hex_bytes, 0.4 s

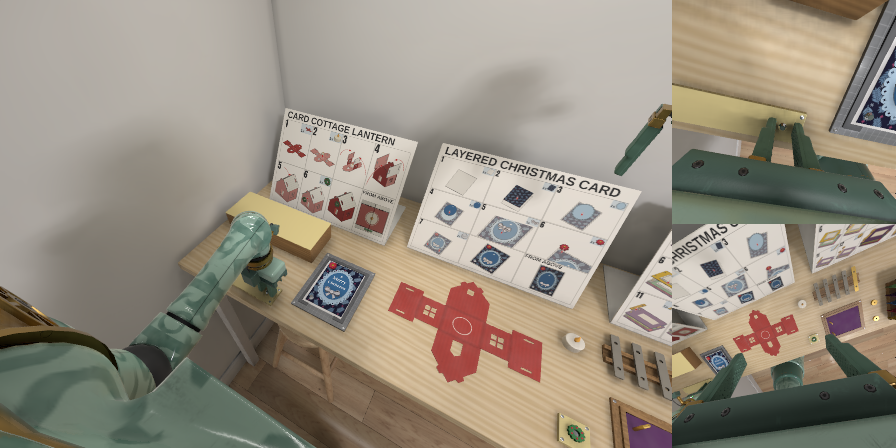R 462 241 315, 0 100 0, 79 0 -62, 110. L -172 636 393, -1 100 -1, 88 0 -48, 23. Base. Head 29 46. Camera 659, 0 72 70, 100 0 0

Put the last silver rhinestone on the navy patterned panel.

8008008008008008000007FD803816800800800CA7800800800800800
